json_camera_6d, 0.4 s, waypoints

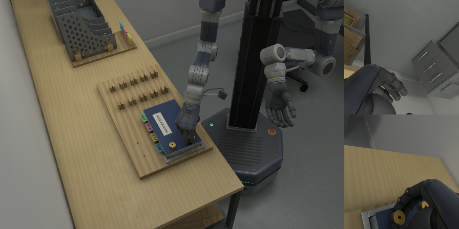R 73 82 1256, 4 66 75, -35 72 -60, 17, tips 15 32 124, 24 64 125, 6 64 125, -10 41 58, -21 41 53. L 401 16 1115, 16 73 -67, 3 -68 -73, 30, tips 15 -24 124, 21 -69 126, 4 -69 125, -13 -70 122, -28 -72 109. Base. Camera 1843, -3 -66 -75
{"right": {"position": [0.073, 0.082, 1.256], "rotation": [0.936, 0.242, -0.254, -0.349, 0.716, -0.605], "gripper": 0.017, "thumb": [0.015, 0.032, 0.124], "index": [0.024, 0.064, 0.125], "middle": [0.006, 0.064, 0.125], "ring": [-0.010, 0.041, 0.058], "little": [-0.021, 0.041, 0.053]}, "left": {"position": [0.401, 0.016, 1.115], "rotation": [0.986, -0.101, 0.133, 0.030, -0.678, -0.734], "gripper": 0.030, "thumb": [0.015, -0.024, 0.124], "index": [0.021, -0.069, 0.126], "middle": [0.004, -0.069, 0.125], "ring": [-0.013, -0.070, 0.122], "little": [-0.028, -0.072, 0.109]}, "base": [0.000, 0.000, 0.000]}

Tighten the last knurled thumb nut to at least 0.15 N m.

{"right": {"position": [0.074, 0.083, 1.255], "rotation": [0.406, 0.682, -0.608, -0.913, 0.327, -0.243], "gripper": 0.002, "thumb": [0.017, 0.042, 0.121], "index": [0.023, 0.058, 0.123], "middle": [0.006, 0.059, 0.123], "ring": [-0.010, 0.041, 0.057], "little": [-0.021, 0.041, 0.052]}, "left": {"position": [0.401, 0.016, 1.115], "rotation": [0.986, -0.101, 0.132, 0.029, -0.678, -0.734], "gripper": 0.030, "thumb": [0.015, -0.024, 0.124], "index": [0.021, -0.069, 0.126], "middle": [0.004, -0.069, 0.125], "ring": [-0.012, -0.070, 0.122], "little": [-0.028, -0.072, 0.109]}, "base": [0.000, 0.000, 0.000]}
